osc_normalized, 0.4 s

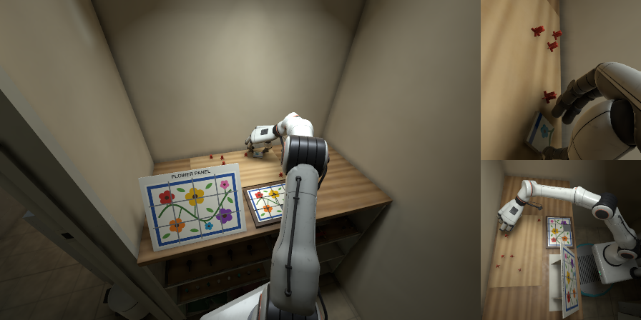R 778 -311 908, 41 -18 -90, 55 83 9, 47, tips 21 32 177, 33 101 178, 9 101 178, -14 57 93, -30 55 84. Base. Camera 22 121 1517, 72 -30 -62, -39 -92 0

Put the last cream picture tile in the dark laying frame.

[-0.070, -0.058, 0.040, 0.048, 0.072, -0.417, 0.32, 0.000, 0.000, 0.000, 0.000, 0.000, 0.000, 0.000, 0.000, 0.000, 0.000, 0.000, 0.000, 0.000, 0.000, 0.000, 0.000, 0.000, 0.000]
